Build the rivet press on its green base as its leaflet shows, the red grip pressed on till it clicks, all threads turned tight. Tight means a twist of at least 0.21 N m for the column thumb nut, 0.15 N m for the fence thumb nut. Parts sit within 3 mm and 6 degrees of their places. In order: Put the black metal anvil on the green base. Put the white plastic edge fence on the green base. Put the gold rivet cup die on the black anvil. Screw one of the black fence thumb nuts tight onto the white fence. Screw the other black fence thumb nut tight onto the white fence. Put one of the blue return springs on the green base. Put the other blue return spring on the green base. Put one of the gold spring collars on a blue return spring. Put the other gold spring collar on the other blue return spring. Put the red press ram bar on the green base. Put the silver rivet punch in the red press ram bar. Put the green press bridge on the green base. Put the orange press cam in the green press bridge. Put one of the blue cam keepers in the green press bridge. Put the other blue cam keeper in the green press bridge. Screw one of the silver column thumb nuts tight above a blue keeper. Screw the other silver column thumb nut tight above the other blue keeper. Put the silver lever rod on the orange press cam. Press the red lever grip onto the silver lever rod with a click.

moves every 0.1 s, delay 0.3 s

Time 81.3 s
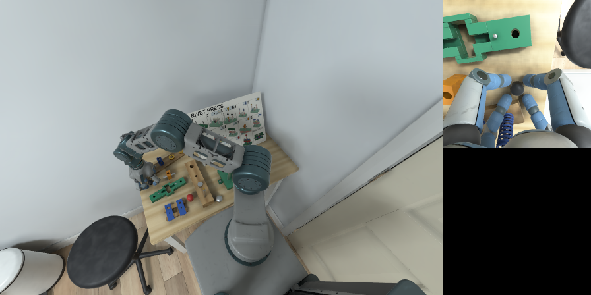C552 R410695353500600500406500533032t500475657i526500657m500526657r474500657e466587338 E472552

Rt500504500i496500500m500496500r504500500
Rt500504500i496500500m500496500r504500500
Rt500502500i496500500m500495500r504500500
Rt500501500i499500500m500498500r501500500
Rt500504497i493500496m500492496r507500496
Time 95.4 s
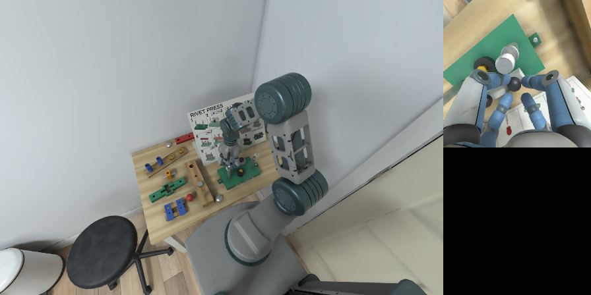C552 R510681371500600499440500580034t500471659i522500657m500523657r476500658e535559335 E472552

R509501488t500502499r507500498
Rt500499500r509500497
Rt500498501i501500500r509500497
Rt500498501r509500497
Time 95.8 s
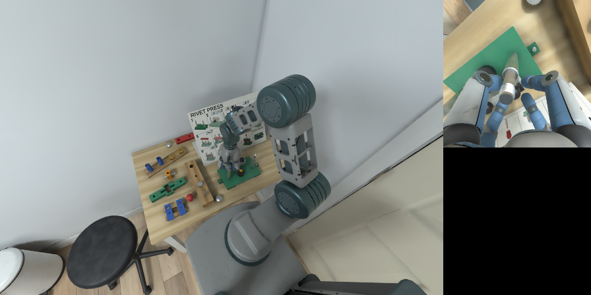C552 R511680366500600500441500580027t500478657i523500657m500524657r470500659e537558331 E472552

Rr510500496
R501500499r510500496
R506500500m500497499r511500496
R511500502r511500496
R513500507m500495498r510500496
R511500512500500499500m500492498
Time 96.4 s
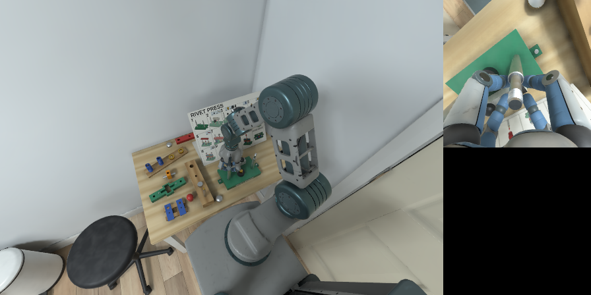C552 R512680366500600500440500580032t500476657i524500657m500527658r473500658e537557331 E472552

R504500514m500490497r497500501
R495500514m500491497r494500503
R489500513i494500499m500494498r493500503
R486501508i491500498m500501500
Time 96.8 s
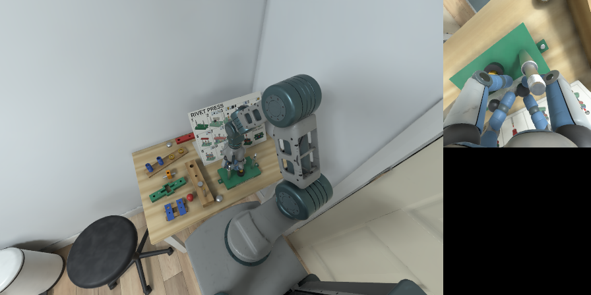C552 R516680370500600500440500580030t500476657i529500659m500525658r483500655e539558333 E472552

R486500499i491500497m500503501
R485500493i493500497m500504501
R488500488t500506498i497500499
R494500487i501500500
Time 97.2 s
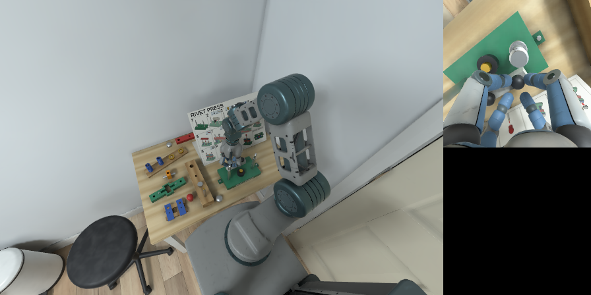C552 R512680373501600500440501580032t500471659i524500658m500522657r476500657e536559335 E472552

R503500486t500507498i503500501
R510500487r505500498
R514501492t500500499r508500498
R514500500t500498500r509500497
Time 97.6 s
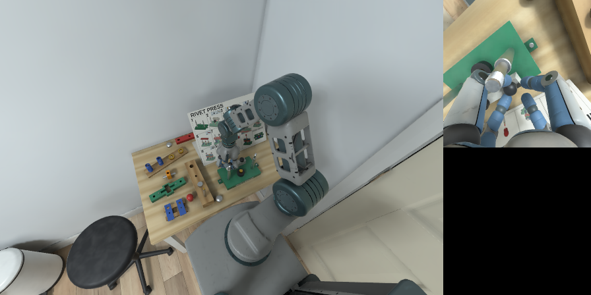C552 R509680369500600501440499580029t500476657i522500657m500524657r470500659e535558332 E472552

R514501508r507500498
R511501512m500494499r502500499
R504501514t500499501m500492498r499500500
R495500514r498500501
